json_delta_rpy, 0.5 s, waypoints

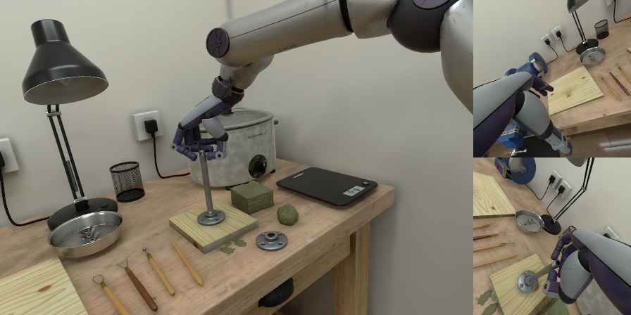R 635 -60 1031, 1 1 -100, 81 58 1, 5, tips 17 32 113, 25 69 114, 6 38 102, -11 30 88. L 352 324 1143, 0 0 -100, -93 -37 0, 106, tips 17 12 136, 28 -115 137, 5 -116 138, -18 -116 134. Camera 58 182 1229, 83 -47 -30, -51 -85 -10

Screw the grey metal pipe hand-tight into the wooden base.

{"right": {"position": {"x": -0.1, "y": 3.4, "z": -0.2}, "rotation": {"roll": -0.1, "pitch": 0.1, "yaw": 30.6}, "grip": 0.00, "thumb": {"thumb_x": 0.0, "thumb_y": 2.8, "thumb_z": 0.2}, "index": {"index_x": -0.2, "index_y": -7.3, "index_z": 0.0}, "middle": {"middle_x": 0.0, "middle_y": -1.5, "middle_z": -3.0}, "ring": {"ring_x": 0.0, "ring_y": 0.0, "ring_z": 0.2}}, "left": {"position": {"x": 0.1, "y": 0.0, "z": 0.0}}}
